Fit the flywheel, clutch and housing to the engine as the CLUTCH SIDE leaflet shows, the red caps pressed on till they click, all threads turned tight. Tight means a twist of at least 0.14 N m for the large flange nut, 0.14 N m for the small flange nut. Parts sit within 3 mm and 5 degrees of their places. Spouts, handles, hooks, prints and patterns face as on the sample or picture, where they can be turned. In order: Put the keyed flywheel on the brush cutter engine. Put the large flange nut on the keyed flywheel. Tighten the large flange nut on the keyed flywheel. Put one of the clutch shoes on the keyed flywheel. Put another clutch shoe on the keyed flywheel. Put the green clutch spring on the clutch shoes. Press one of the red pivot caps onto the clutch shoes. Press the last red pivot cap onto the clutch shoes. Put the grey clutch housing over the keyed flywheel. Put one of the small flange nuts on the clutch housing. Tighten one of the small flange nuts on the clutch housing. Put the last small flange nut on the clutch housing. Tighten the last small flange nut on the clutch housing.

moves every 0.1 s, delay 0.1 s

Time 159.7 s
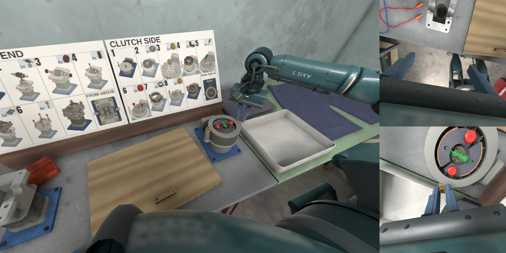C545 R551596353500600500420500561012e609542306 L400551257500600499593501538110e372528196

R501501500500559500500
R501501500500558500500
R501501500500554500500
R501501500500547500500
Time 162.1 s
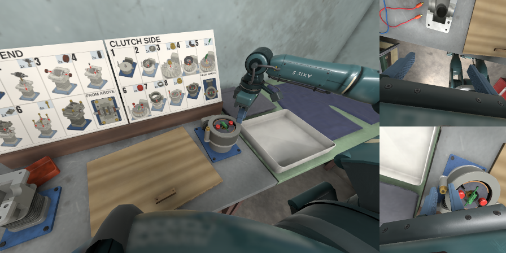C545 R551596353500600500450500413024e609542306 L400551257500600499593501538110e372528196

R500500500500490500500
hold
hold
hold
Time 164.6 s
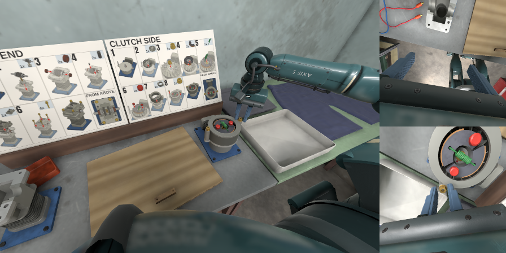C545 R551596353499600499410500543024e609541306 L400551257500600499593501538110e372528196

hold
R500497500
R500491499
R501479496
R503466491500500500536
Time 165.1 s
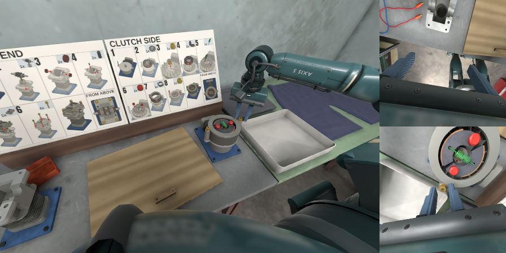C545 R551594353500600499410500544024e609541306 L400551257500600499593501538110e372528196

R506456486
R507452482
R507453481499500501500
R507459482
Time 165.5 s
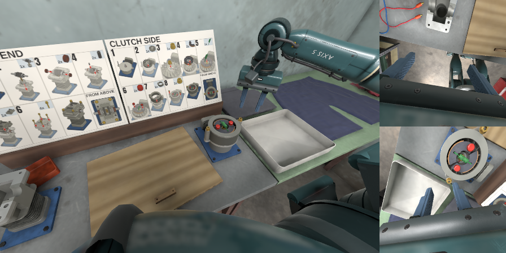C545 R553576347499600499410500543045e612538303 L400551257500600499593501538110e372528196

R505474487
R502489493
R501497497
hold
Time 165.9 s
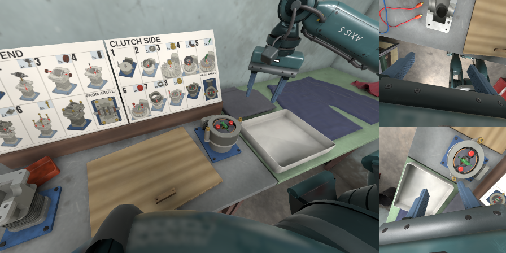C545 R555564341498600499410499543060e613535301 L400551257500600499593501538110e372528196

hold
hold
hold
hold
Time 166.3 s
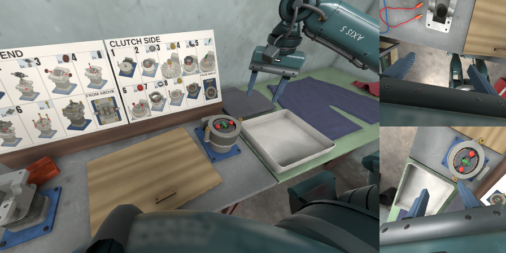C545 R555564341498600498410499543060e613535301 L400551257500600499593501538110e372528196

hold
hold
hold
hold
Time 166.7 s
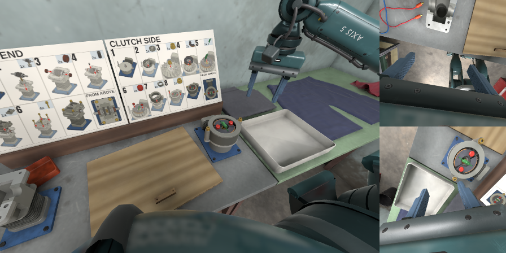C545 R555564341498600498410499543060e613535301 L400551257500600499593501538110e372528196

done
